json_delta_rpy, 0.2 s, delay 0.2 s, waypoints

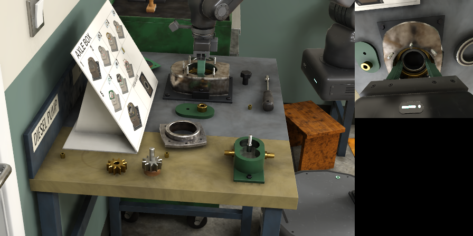R 567 146 904, 0 0 -100, -17 -99 0, 62. Base. Camera 775 1700 1608, -8 -87 -48, -100 8 2

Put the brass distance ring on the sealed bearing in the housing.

{"arm": {"position": {"x": -0.5, "y": -0.1, "z": -4.7}, "rotation": {"roll": 0.3, "pitch": 0.0, "yaw": 0.0}, "grip": 0.47}, "base": {"forward": 0.1, "left": -0.4, "turn_left": 0.0}}
